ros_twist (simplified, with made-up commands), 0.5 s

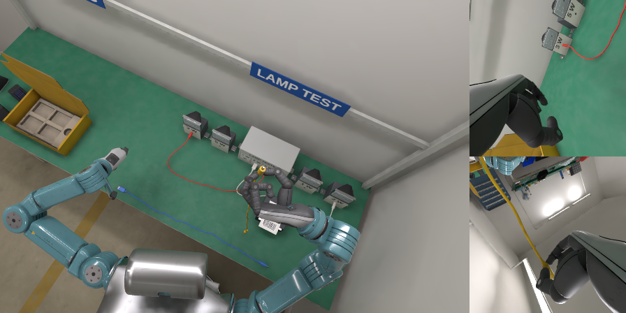R 459 -126 722, 71 60 37, -64 77 0, 1, tips 19 35 106, 19 58 107, 7 45 63. L 506 375 191, 12 42 -90, -96 27 0, 15, tips 17 -26 106, 17 -68 107, 6 -43 74. Base. Camera 251 -105 1289, 36 5 -93, 31 -95 6

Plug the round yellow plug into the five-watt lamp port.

right_twist: {linear: {x: 0.000, y: 0.000, z: 0.000}, angular: {x: 0.00, y: 0.00, z: 0.00}}
right_gripper: {position: 0.000}
right_thumb: {thumb_x: 0.000, thumb_y: 0.000, thumb_z: 0.000}
right_index: {index_x: 0.000, index_y: 0.000, index_z: 0.000}
right_middle: {middle_x: 0.000, middle_y: 0.000, middle_z: 0.000}
left_twist: {linear: {x: 0.000, y: 0.000, z: 0.000}, angular: {x: 0.00, y: 0.00, z: 0.00}}
left_gripper: {position: 0.016}
left_thumb: {thumb_x: 0.000, thumb_y: 0.000, thumb_z: 0.000}
left_index: {index_x: 0.000, index_y: 0.000, index_z: 0.000}
left_middle: {middle_x: 0.000, middle_y: 0.000, middle_z: 0.000}
cmd_vel: {linear: {x: 0.000, y: 0.000}, angular: {z: 0.000}}
